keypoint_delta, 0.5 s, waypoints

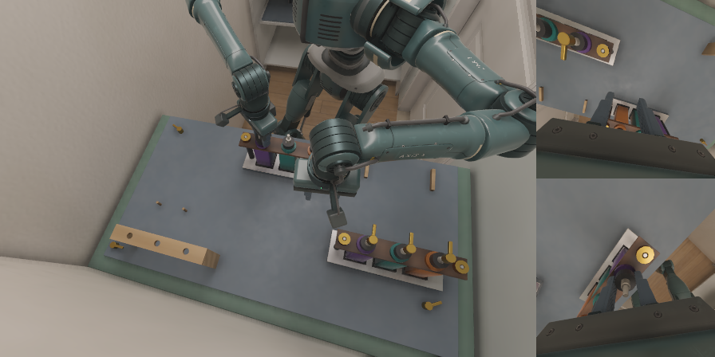R -74 621 393, 0 100 0, -57 0 82, 32. L 63 538 189, 0 100 0, -99 0 15, 41. Base. Camera 783, -8 91 40, 100 9 0

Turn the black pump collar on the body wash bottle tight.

R500500500505499489495500506 L500500500 B500500500
